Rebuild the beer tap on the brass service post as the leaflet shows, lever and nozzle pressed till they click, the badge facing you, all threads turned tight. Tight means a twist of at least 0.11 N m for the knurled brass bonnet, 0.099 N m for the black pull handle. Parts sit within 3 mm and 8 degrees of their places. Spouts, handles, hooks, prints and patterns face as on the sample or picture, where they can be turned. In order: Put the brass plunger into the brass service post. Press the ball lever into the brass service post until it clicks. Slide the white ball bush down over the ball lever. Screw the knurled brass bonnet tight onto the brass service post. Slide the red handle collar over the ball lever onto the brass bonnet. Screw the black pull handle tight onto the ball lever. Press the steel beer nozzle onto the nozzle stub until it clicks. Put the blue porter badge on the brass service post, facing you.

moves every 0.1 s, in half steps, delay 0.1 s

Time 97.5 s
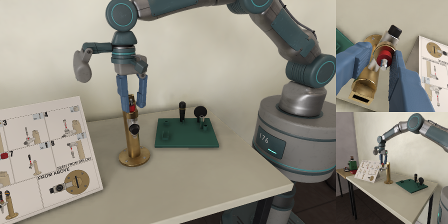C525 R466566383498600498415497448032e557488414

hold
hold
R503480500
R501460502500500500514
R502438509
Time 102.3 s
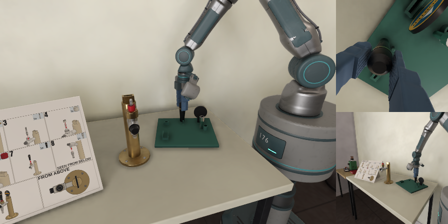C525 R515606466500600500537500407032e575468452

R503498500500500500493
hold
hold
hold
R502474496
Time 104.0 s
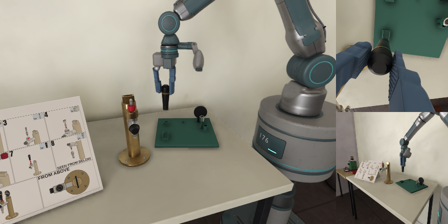C525 R496569431501600500600499497032e581464435

R459434420498424501500
R459432420500424503500
R461432419500424503500
R461432419498424501500
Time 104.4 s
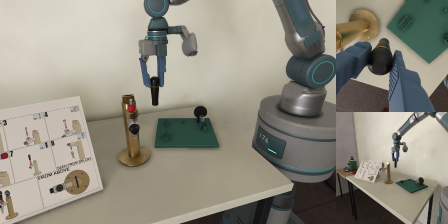C525 R486556415501600501586499551032e576467428

R460434422498426501500
R461438426498430501500
R465444431498434501500
R470452440500442503500
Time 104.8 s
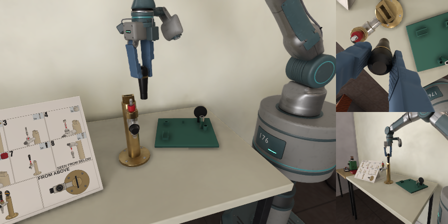C525 R478542398501600500548500588032e568475421

R475460453501452502500
R484474467500466500500
R491488479498476501500
R497496492498488501500
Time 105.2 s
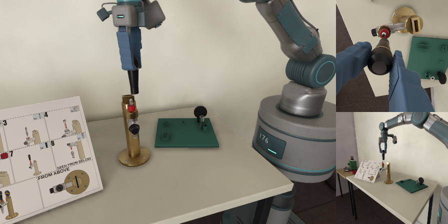C525 R472536389501600501518499598032e562482416

hold
R504498502500500500500
R503498500
hold
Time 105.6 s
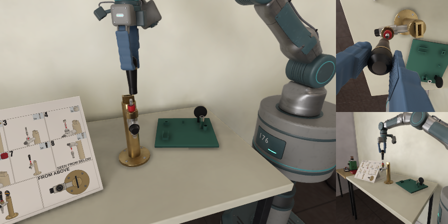C525 R472535388500600500515500599032e562482416

hold
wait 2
R504498502
R505498503
hold
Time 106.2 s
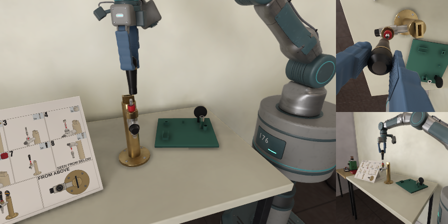C525 R472536388500600500515500599032e562482416

hold
hold
R494510502
R488522504503500500500
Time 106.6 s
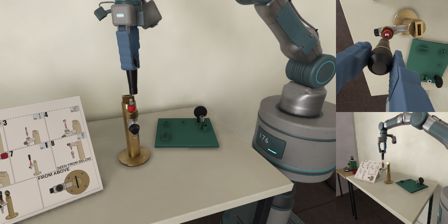C525 R472536389500600500515500599032e562482416

R488524504
R497516502503500500500
R502510503
R503508500
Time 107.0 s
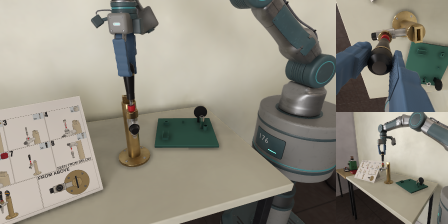C525 R470541389501600502515498599032e560484416

R503504500
hold
hold
hold
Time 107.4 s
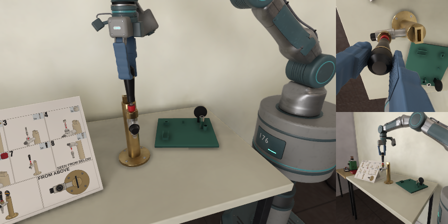C525 R470542389501600502515498599032e560484416

R503504500
R504510499
R504512499
R503508500
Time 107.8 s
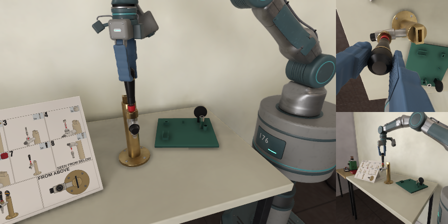C525 R470544389500600502515498599032e560484416

hold
hold
R509504498502546499500
R516504495500592497500
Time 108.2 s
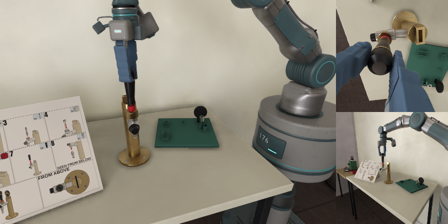C525 R470544389501600502526498597032e560484416

R518504491499614498500
R517504489499614498500
R513504487500614497500
R510504484500614497500
